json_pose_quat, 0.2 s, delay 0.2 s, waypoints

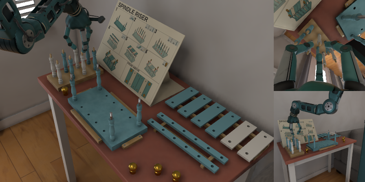R 478 202 158, 0 0 -100, -97 -26 1, 38, tips 0 -28 152, 24 14 152, -24 14 152. Base. Camera -78 -726 763, 54 57 -62, 74 -68 1
{"arm": {"position": [0.478, 0.202, 0.158], "rotation": [0.003, 0.792, -0.610, 0.000], "gripper": 0.038, "thumb": [0.000, -0.028, 0.152], "index": [0.024, 0.014, 0.152], "middle": [-0.024, 0.014, 0.152]}, "base": [0.000, 0.000, 0.000]}

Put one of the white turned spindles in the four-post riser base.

{"arm": {"position": [0.478, 0.202, 0.146], "rotation": [0.001, 0.792, -0.610, 0.000]}}
